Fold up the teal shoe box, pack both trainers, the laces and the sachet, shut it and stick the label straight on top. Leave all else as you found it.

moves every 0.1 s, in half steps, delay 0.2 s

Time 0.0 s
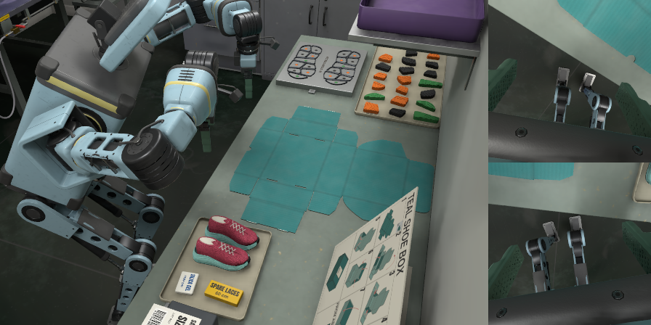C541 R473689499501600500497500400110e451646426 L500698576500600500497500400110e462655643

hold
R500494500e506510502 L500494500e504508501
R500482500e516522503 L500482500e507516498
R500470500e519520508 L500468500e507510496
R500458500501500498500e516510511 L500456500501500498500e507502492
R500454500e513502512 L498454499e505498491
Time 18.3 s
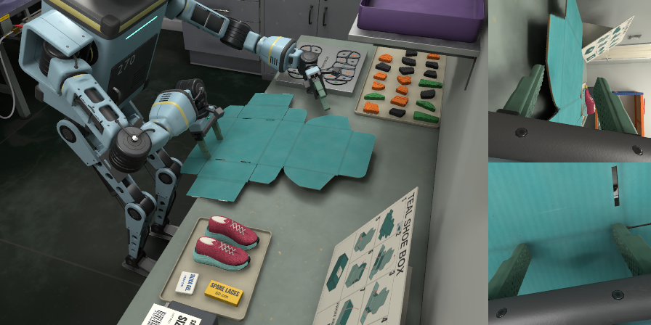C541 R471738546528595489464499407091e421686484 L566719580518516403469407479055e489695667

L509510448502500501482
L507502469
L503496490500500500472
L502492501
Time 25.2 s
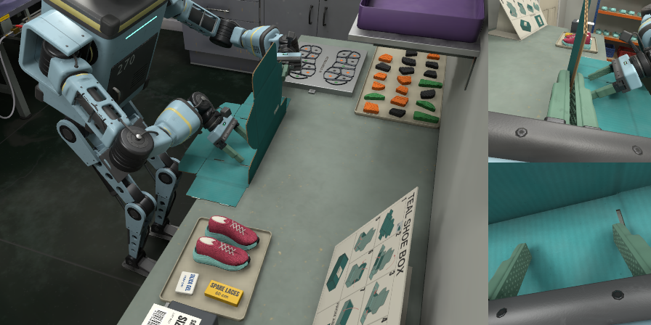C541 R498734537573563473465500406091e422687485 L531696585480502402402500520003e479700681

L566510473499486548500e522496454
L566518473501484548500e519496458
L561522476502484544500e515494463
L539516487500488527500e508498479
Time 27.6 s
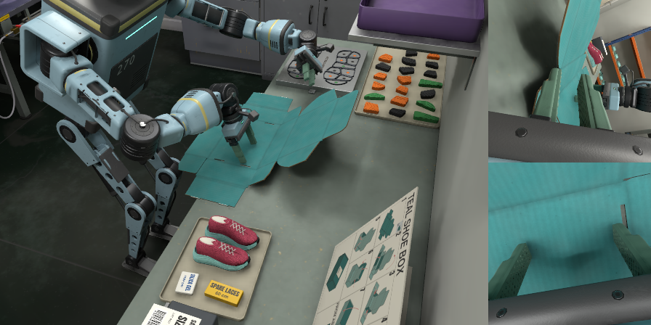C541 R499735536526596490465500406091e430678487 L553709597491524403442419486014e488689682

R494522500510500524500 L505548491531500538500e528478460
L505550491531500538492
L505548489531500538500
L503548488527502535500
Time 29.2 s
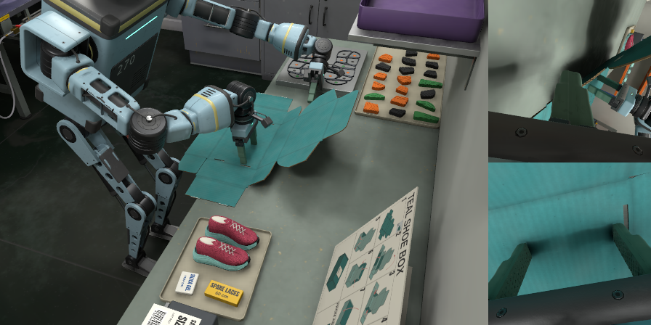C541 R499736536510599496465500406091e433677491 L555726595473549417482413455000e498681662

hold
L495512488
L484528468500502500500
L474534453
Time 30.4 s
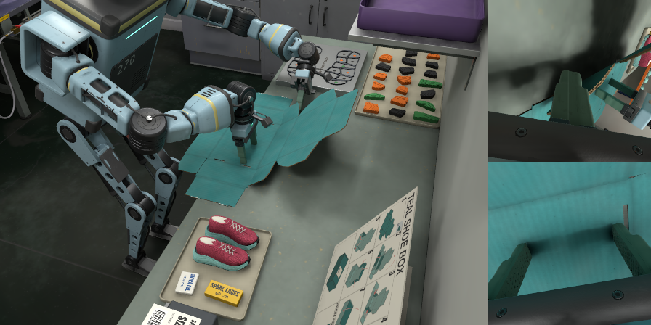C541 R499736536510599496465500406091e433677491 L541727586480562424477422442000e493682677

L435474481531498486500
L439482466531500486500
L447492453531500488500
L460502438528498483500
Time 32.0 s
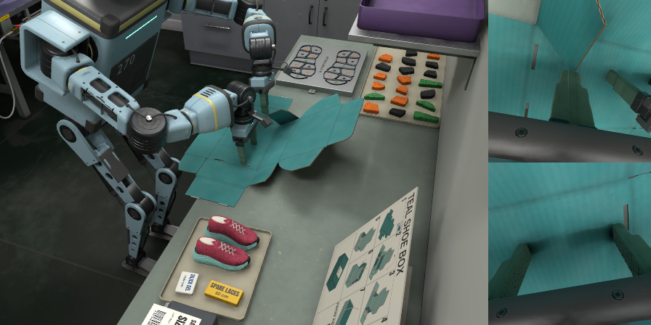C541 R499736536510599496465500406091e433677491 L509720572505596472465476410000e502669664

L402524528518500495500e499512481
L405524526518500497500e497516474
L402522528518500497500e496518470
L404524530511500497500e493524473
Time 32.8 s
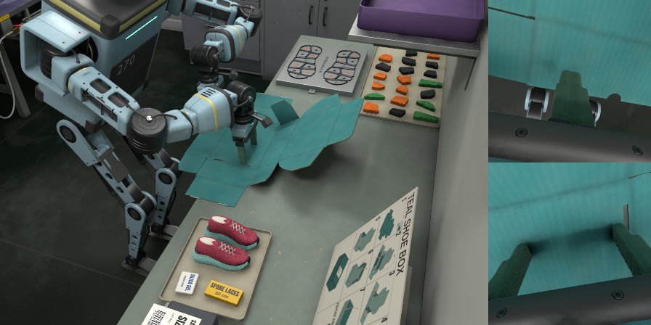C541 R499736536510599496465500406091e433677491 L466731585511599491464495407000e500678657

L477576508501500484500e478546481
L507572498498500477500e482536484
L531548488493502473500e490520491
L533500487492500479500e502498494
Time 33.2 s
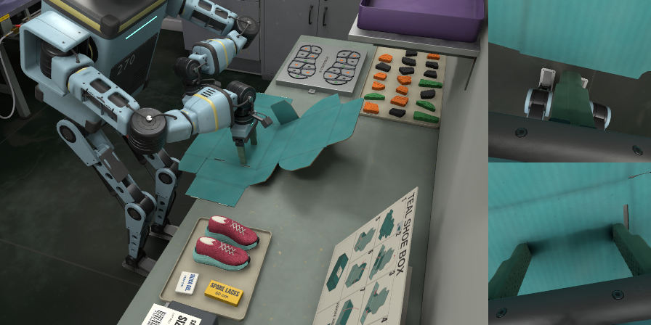C541 R499736536510599496465500406091e433677491 L460745587523597491464500407000e495687652

L519450493e512478493
L515418492496500501500e519460499
L524414490494500507500e520452510
L538420484495500511500
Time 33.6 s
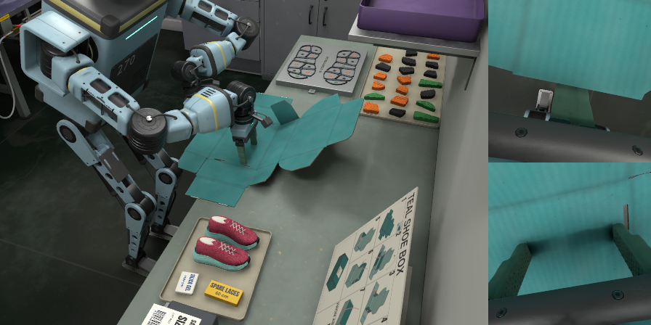C541 R499736536510599496465500406091e433677491 L465737585531594487464499407000e497683651

L550430479496502515500
L564446473494502519500
L575462472494502521500
L582484470492502521500
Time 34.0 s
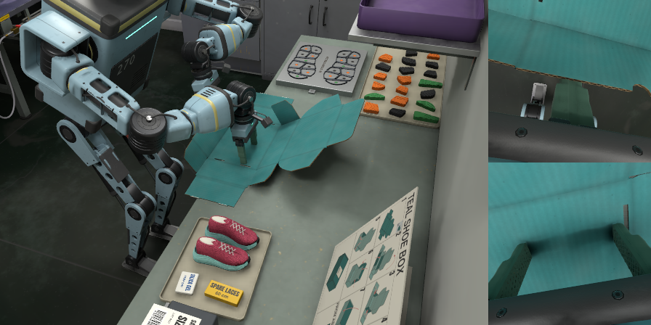C541 R499736536510599496465500406091e433677491 L474722581521596483463491407000e501673658

L582504468488502519500
L578528469487500517500e495504524
L570550475490500512500
L549546483494500507500
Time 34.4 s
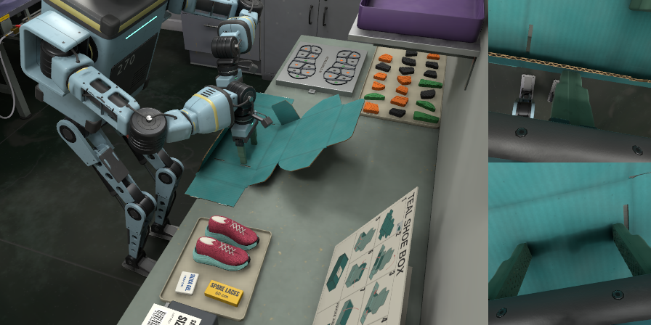C541 R499736536510599496465500406091e433677491 L491723575506597476464479409000e501671664

L525526493
L498504506502500499500
L472474519505498497500
L445462532509498496500
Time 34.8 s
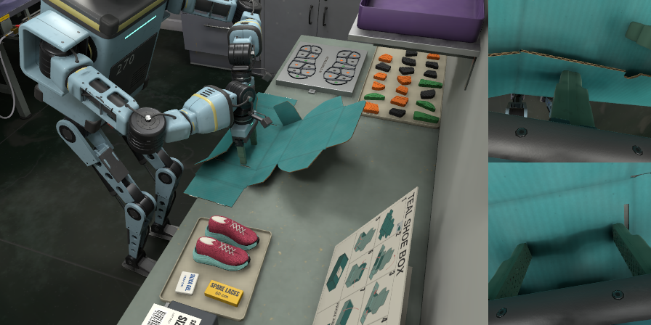C541 R499736536510599496465500406091e433677491 L495726573504596473464476410000e501673665

R493520502501500502500 L427470541512500495500
L427494550513502500500e502494509
L433520558510502509500e494504529
L441542560506502516500
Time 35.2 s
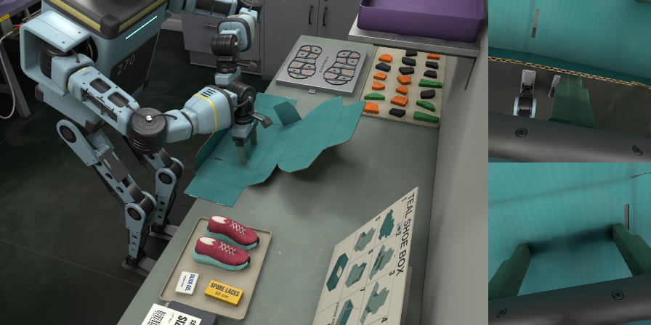C541 R499736536510599496465500406091e433677491 L481720582506598480464484408000e501670666

L450558558505504520500
L472558559505504520500
L501546561504502514500
L512528545502500507500
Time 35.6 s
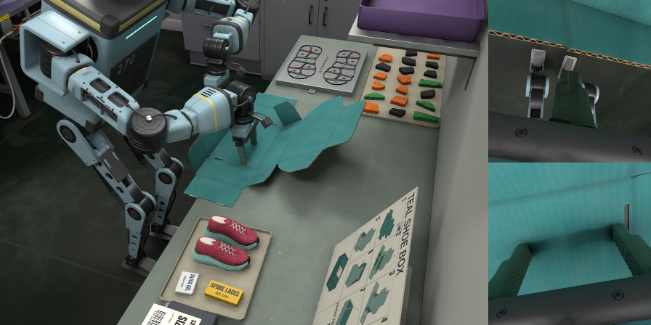C541 R499736536510599496465500406091e433677491 L471731595493598484464483408000e496675678

L507512519
L503502503
hold
hold
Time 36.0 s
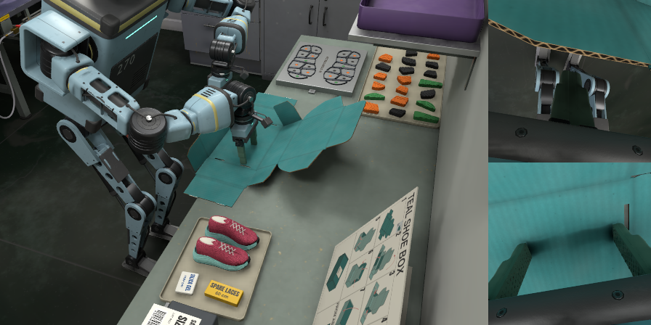C541 R499736536510599496465500406091e433677491 L472735601490598485464482408000e494675685

hold
L540494514500504500500
L580486527498508499500
L595482524
L593484510498502499500e502472513
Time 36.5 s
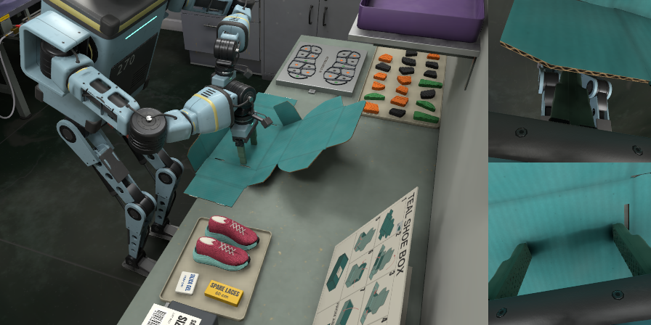C541 R499736536510599496465500406091e433677491 L481733604490598485462482409000e493671689

L587482480496502499500e515482484
L577482452496500499500e524494455
L553484424496500499500
L529486408492500498500
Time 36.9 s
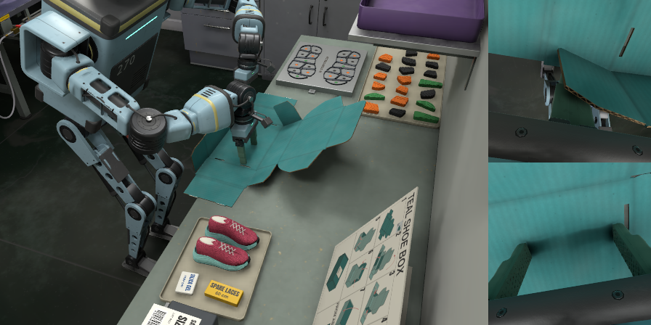C541 R499736536510599496465500406091e433677491 L499729601489598483461480410000e496668686

L493494408490498497500
L465500415488498499500
L439512432488498499500e504522457
L428520454490498499500e499522475
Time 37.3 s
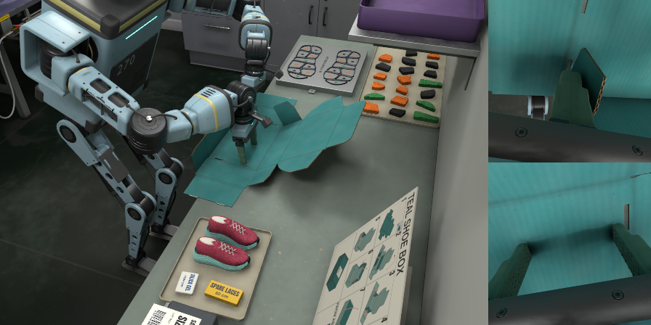C541 R499736536510599496465500406091e433677491 L499727581491597476461474412000e500671671

L450514477
L489502495
L533484510502500501500
L564464517506500502510
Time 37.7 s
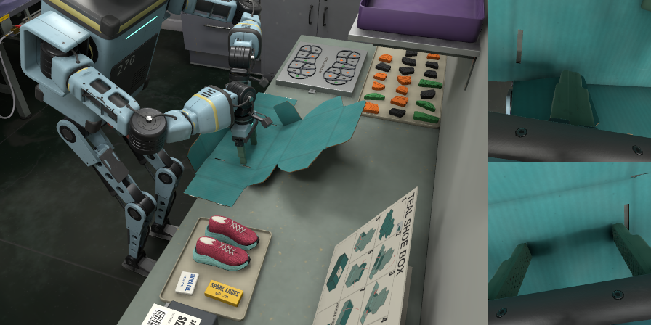C541 R499736536510599496465500406091e433677491 L489730575491596472461471413000e500674667

L567442513510502503507
L555426506513502504516
L547420495521502508500
L551426490526502512516
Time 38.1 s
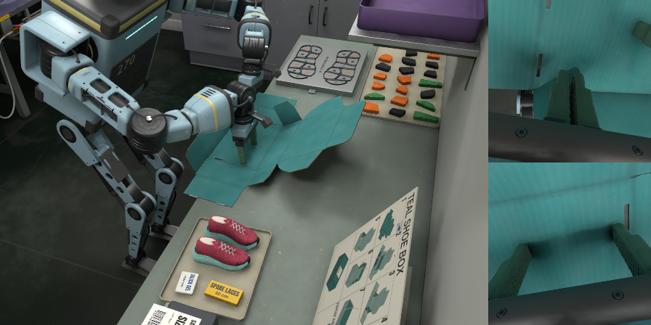C541 R499736536510599496465500406091e433677491 L502718578490597478461476411012e502666667

L566448488528504512500
L581472488528504512512e509458413
L580490490526502510500e501468413
L574496490523502507500
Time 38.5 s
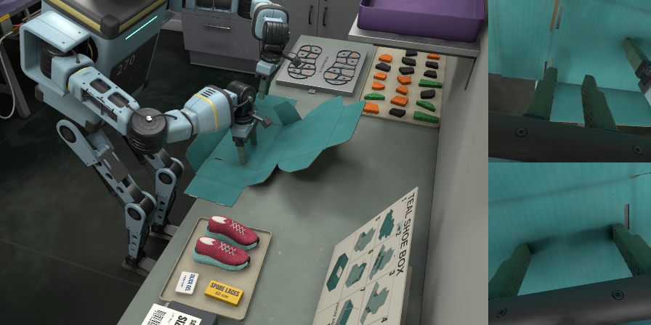C541 R499736536510599496465500406091e433677491 L516706576480598498460490409040e505657650

L559500492517502505500
L532502497510502503500
hold
hold
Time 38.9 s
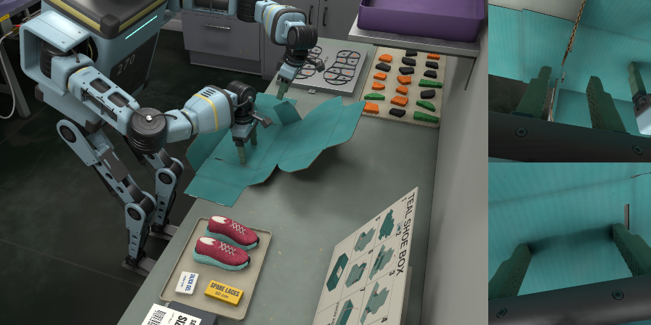C541 R499736536510599496465500406091e433677491 L528704574475596511459500409040e504653635

hold
hold
L507530498
L509556498
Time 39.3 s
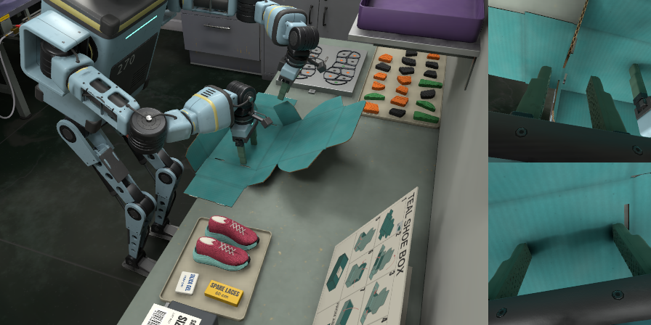C541 R499736536510599496465500406091e433677491 L528705574475596511459500409040e504654635

L502564501
L493558504
L488556505
L488552505500500500497
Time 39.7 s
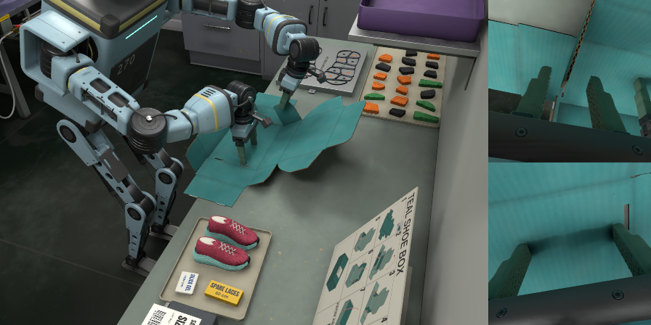C541 R499736536510599496465500406091e433677491 L528717574475596511459500409040e503660635

L493532504
L499512502500500500497
L501502498500500500497
hold
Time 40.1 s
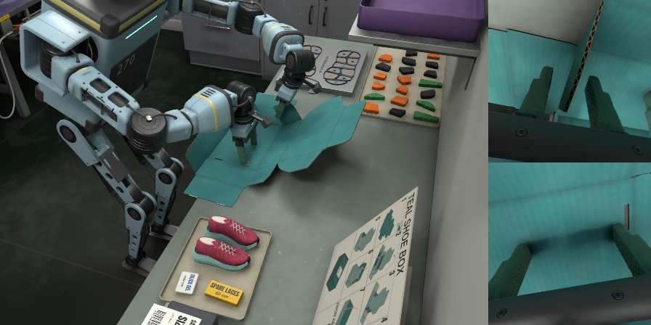C541 R499736536510599496465500406091e433677491 L526724575475596511459500409037e502664636

L500500500500500500497
hold
L502502501500500500497
L502502499
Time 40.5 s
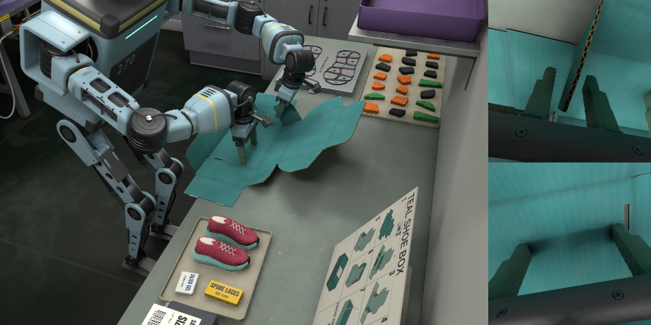C541 R499736536510599496465500406091e433677491 L526724575475596511459500409031e502664636

L502502499500500500497
hold
L500500500500500500497
hold
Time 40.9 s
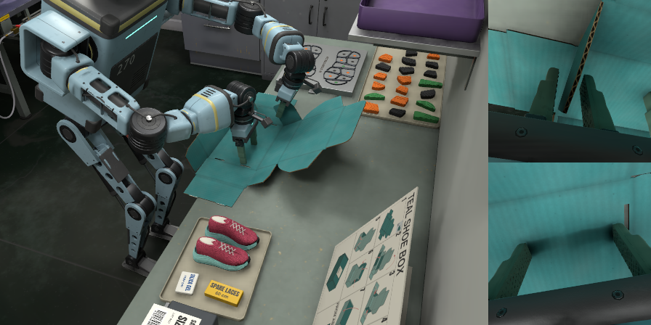C541 R499736536510599496465500406091e433677491 L526724575475596511459500409025e502664636

L500500500500500500497
hold
L502502499500500500497
hold
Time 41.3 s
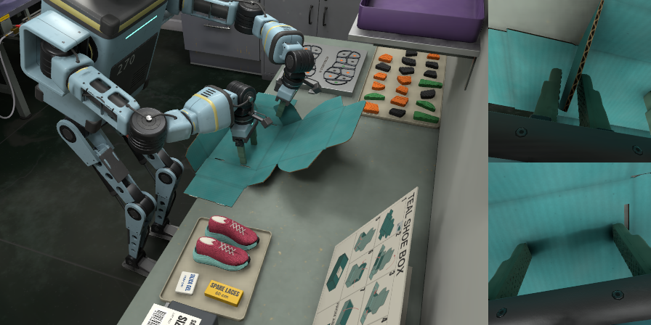C541 R499736536510599496465500406091e433677491 L526724575475596511459500409019e502664636

L501502498500500500497
hold
L500500500499500502497
Le502492501
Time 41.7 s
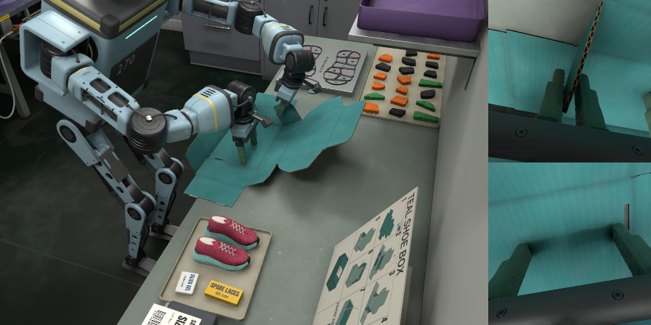C541 R499736536510599496465500406091e433677491 L526724575476596511459500409013e502664636

L502502501500500500497
hold
L504500501502500501497
hold
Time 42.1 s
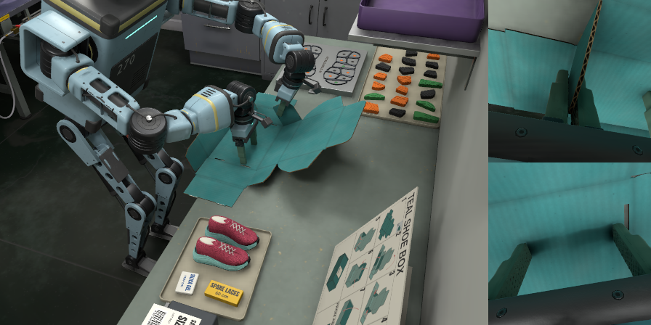C541 R499736536510599496465500406091e433677491 L526724575475596511459500409005e503663636

hold
L503502505501500496500
L491504504500498492500
L478510504499498489506
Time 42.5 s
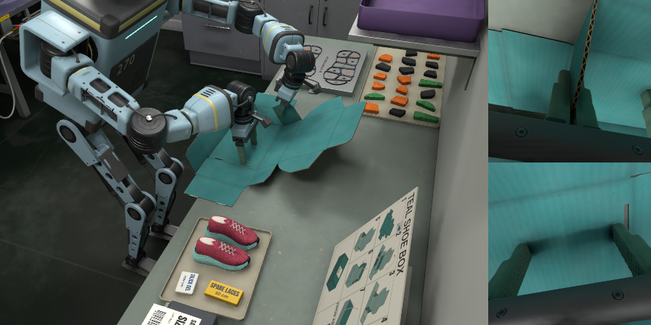C541 R499736536510599496465500406091e433677491 L526724575475596510459499409002e503663636

R496520501 L471516506496500484500
L468522509492502479500
L470528510490502478500
L472532511490502478500
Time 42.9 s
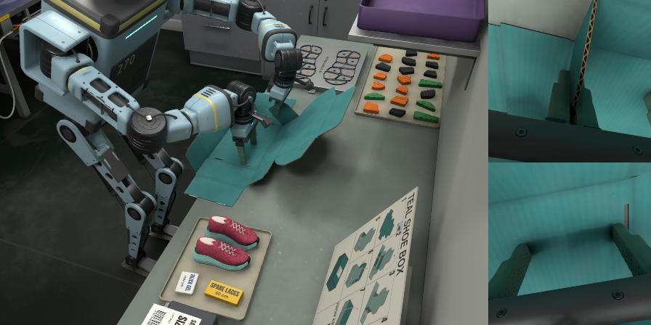C541 R499736536509600496465500406091e433677491 L521726576490599506460501408003e504664646

L477536508490502478500
L479536506490502478506
L487532502493502488500
R496512501 L492526500
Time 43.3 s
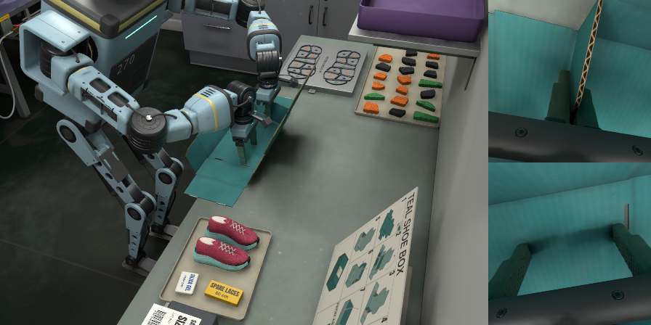C541 R499736536509599496465500406091e433677491 L517731578510599496460501408003e503667656

R494470500501502502500 L497522497499502502500
R491418502501502502504e507460483 L499524498
R486382506e510444480 L499522502500500500500e501502498
R469386514501502502504e505450483 L499522502
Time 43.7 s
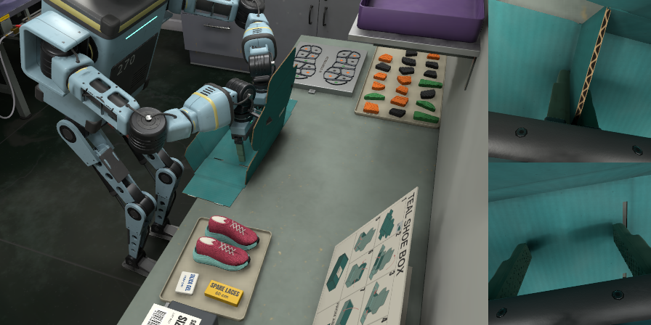C541 R498727536509600497464500407093e434673489 L516735578512599495460500409003e503669657

R442412529501504504500e496466484 L499522502
R417438540501502504503e492482483
R401466546501502502500e491480481
R394488550e492484485
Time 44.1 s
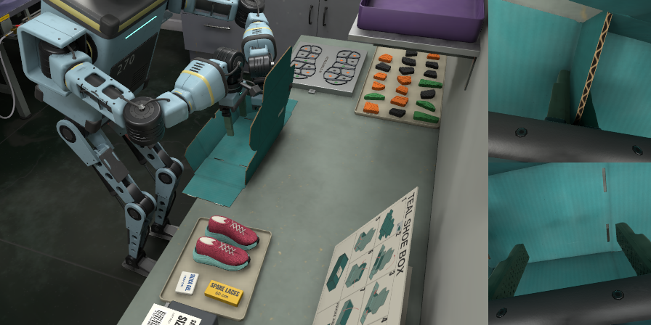C541 R486707542508600497463500407100e434665485 L516735578512599495460500409003e503668656

R393508554499502504500e497492495
R402532557501502504500e506498508
R437566552501502504500e511522518
R475592543501502504500e511546528
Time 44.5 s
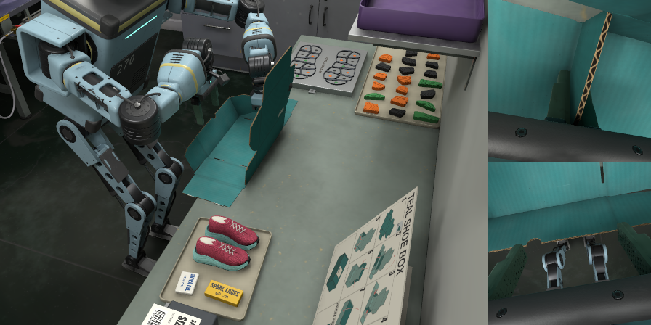C541 R463708554507600497461500408100e433663484 L516735578512599495460500409003e503668656

R511582526
R535552508
R546516493502500501500
R549488483 L499522502501500498500
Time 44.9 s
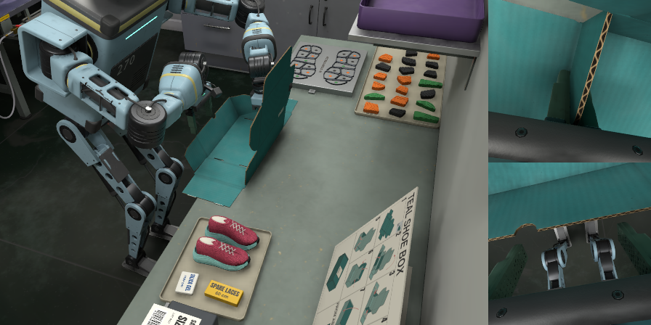C541 R464724560505600497460499408100e435671489 L516735578512599495460500409003e503668656

R548480479 L499520502496500491500
R540486483 L499520502491500481500
R524492490 L501520502489500474500
L501520502489500474500
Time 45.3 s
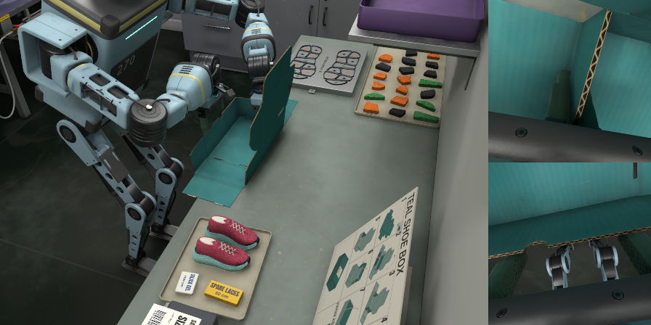C541 R473721556505600498460500408100e436668489 L516735578517598492460500408003e503668658

L499520502489502474500
R499502498500500500476 L499520502489502474500
R470504497 L499520502494500484500
R438508492500500500460
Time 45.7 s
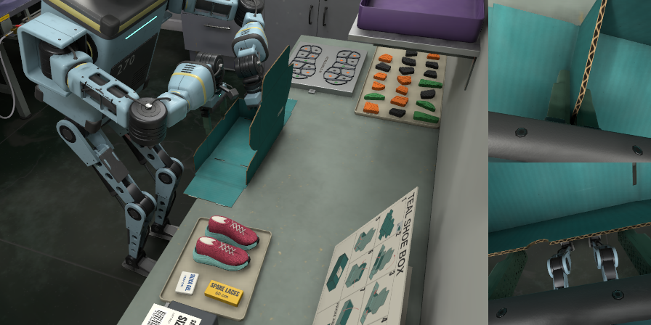C541 R474721556505600498460500408099e435668489 L516735578534593485460500409003e502670662

R433512474506500500467e457506454
R442514456512500501460
R457514441514498502473
R467514434514498502466
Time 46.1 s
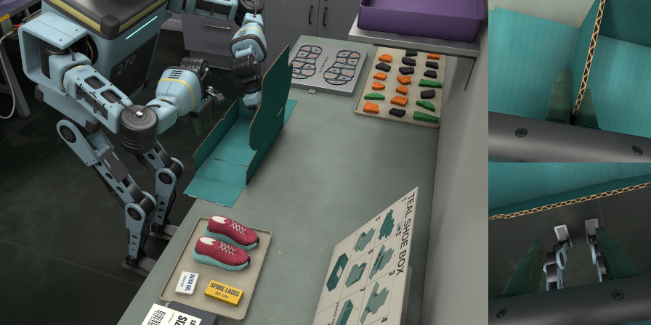C541 R460723550505600502460504409042e426670479 L517735578536592484460500409003e502670662

R474516432514500502500
R477518431514500502485
R481520430512500501500
R486522433512500501500
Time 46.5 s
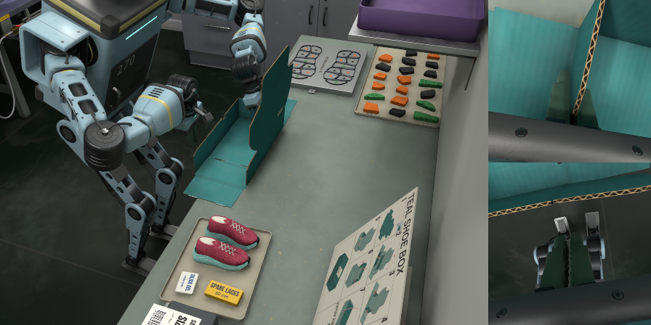C541 R454726535504599513461513409000e407670465 L517735578536592484460500409003e502670662

R493514460
R498504487
hold
hold
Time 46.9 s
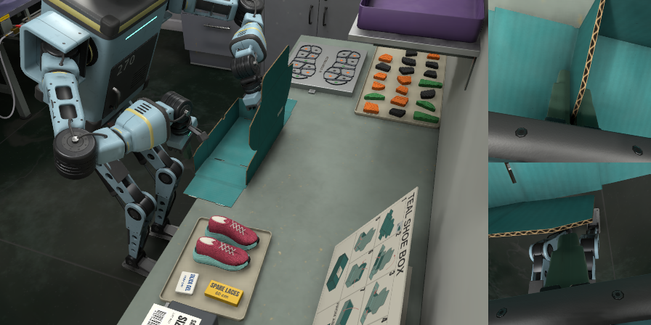C541 R451729526504598518461518410000e396670461 L517735578536592484460500409003e502670662

hold
hold
R502500499
R504502499
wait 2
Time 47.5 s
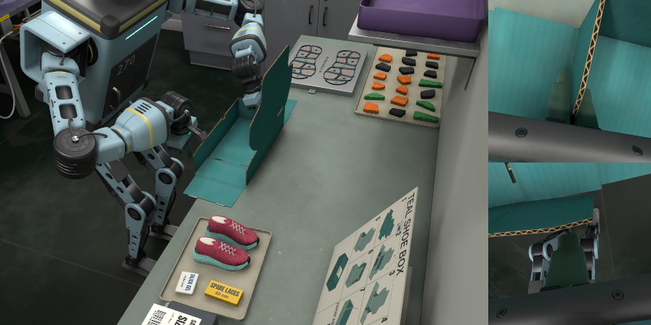C541 R452729526504598518461518410000e396670461 L517735578536592484460500409003e502670662

hold
R529504473e501490496 L498522501499500496490
R559508448501500498500e508490500
R579510458501502496500e525498507
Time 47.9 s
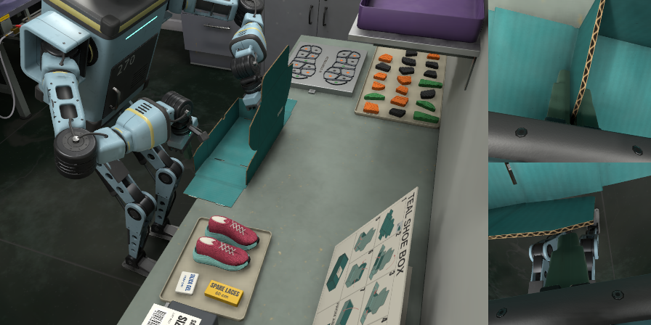C541 R454730524504598518461518410000e397669461 L517735578536592484459500409003e502670662

R587510482502502494500e544504519
R586506511502500492500
R580504540504500493500
R560506565506502493500
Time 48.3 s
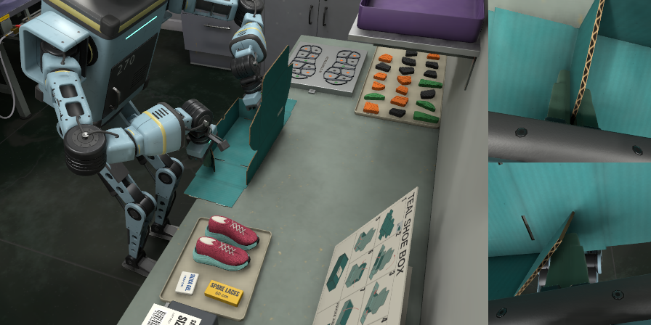C541 R472731519507598519461521410000e405669465 L517735578536592484460500408002e502670662

R537504580507502492500
R504504585507502490500
R483504580507502492500e513516514
R483504549
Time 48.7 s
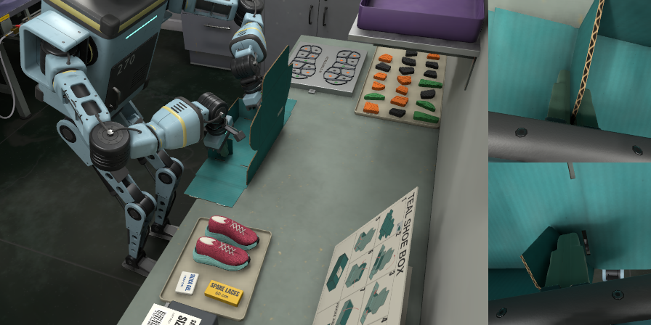C541 R480732536513596524461527412000e415674472 L517735578536592484460500408002e502670662

R497502510
R513500456497500503500
R524494411496498507500
R522480396501498502500
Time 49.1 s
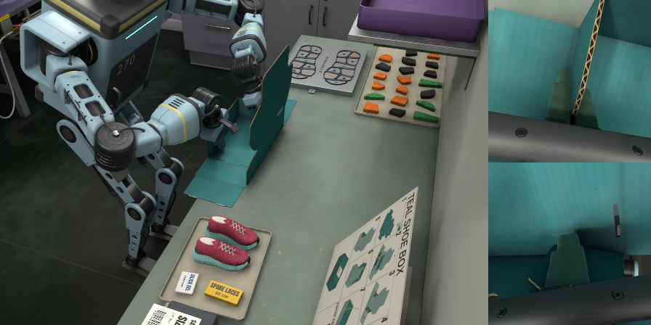C541 R479732538514596524461528412000e415674472 L517735578536592484459500409002e502670662

R514470396509500496500
R511472397522502488500
R511480399535504481500e418496461
R511490399540504478500e423504471
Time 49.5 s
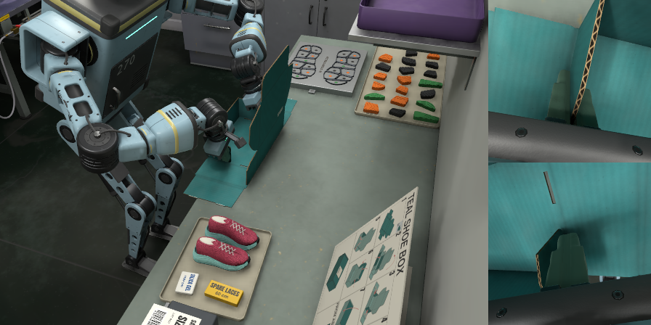C541 R482727515517593532462536415000e404670464 L517735578536592484459500409002e502670662

R516494396541504474500
R531498407540504476500
R550502421538502478500
R574508453530502482500
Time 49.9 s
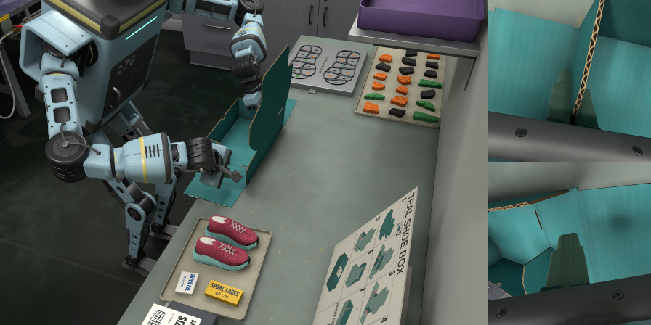C541 R486725493533575557469566432000e392674461 L517735578536592484459500409002e502670662

R591514487520502489500
R582516539508500494500
R556516581501500498500e544510529
R501514575496502501500e487504496
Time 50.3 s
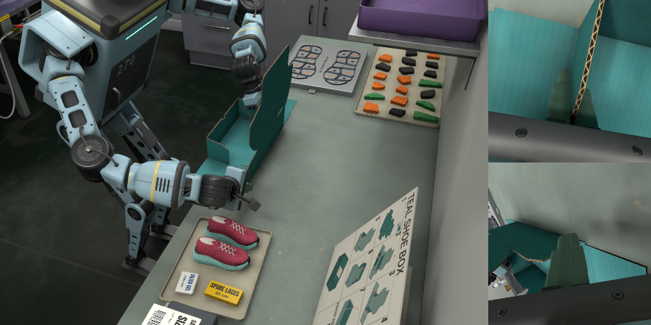C541 R503727490540561569475579444000e407681470 L517735578536592484459500409002e502670662

R451508548491502502500
R431510536484502506500
R443506544479502508500
R460504551474500511500
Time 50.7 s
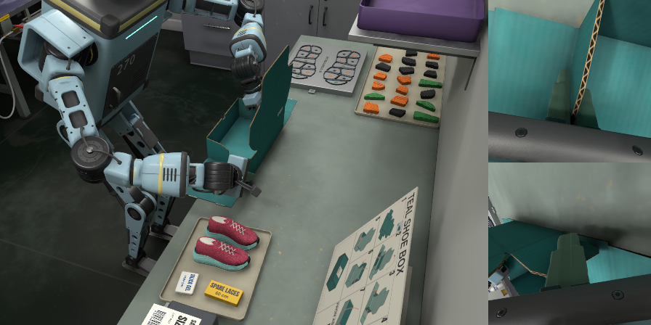C541 R496730503540566564473575439000e399680466 L516735577536592484459500409002e502670662

R474504555471500514500
R489506559469500514500
R502506565469500512500
R521508564469504506500e564484523
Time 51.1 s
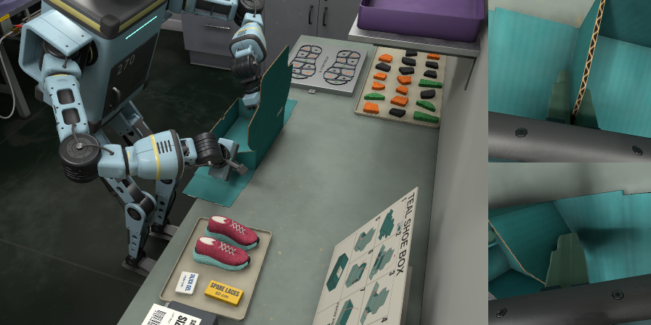C541 R490730515534582547467557425000e400675464 L516735577536592484459500409002e502670662

R536508561470508497500
R556508550469508493500
R568510537471508494500
R553508520481506494500
